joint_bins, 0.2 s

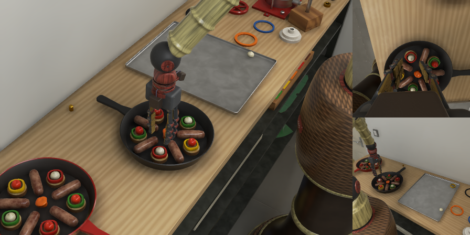R joints -11 32 34 77 0 37 -49, 645 122 118, -1 0 -100, 87 -50 0, 51. Torso joints 411. Base. Camera 621 1237 1226, -1 -73 -68, -100 -5 7

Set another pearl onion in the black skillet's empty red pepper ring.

131 113 125 136 128 138 125 168 128 128 128 128
